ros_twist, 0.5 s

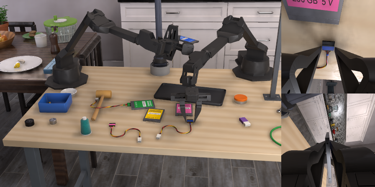R 170 73 1030, -88 46 -12, -4 17 98, 6. L 520 82 815, 24 -2 -97, 9 100 0, 29. Camera 1751 -107 1534, -90 0 -44, 2 100 -4

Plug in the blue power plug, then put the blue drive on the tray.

right_twist: {linear: {x: 0.000, y: 0.000, z: 0.000}, angular: {x: 0.00, y: 0.00, z: 0.00}}
right_gripper: {position: 0.001}
left_twist: {linear: {x: -0.004, y: -0.002, z: 0.002}, angular: {x: -0.01, y: 0.00, z: -0.01}}
left_gripper: {position: 0.019}
